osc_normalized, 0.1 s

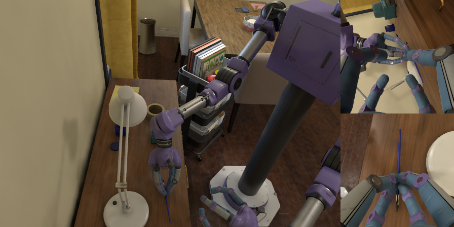R 795 0 44, 24 50 -84, 42 -83 -37, 2, tips 0 -9 180, 12 1 181, 0 13 181, -12 2 180. L 717 152 110, 16 -96 -23, -58 10 -81, 60, tips 0 40 179, 40 0 179, 0 -40 179, -40 0 179. Camera 1130 386 926, -47 -57 -68, -82 57 8

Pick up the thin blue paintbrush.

[-0.023, -0.104, 0.016, 0.020, -0.022, 0.103, 1.00, 0.000, 0.000, 0.000, 0.000, 0.000, 0.000, 0.000, 0.000, 0.000, 0.000, 0.000, 0.000, 0.000, 0.000, 0.000, 0.000, 0.000, 0.000, 0.39, 0.000, 0.000, 0.000, 0.000, 0.000, 0.000, 0.000, 0.000, 0.000, 0.000, 0.000, 0.000]
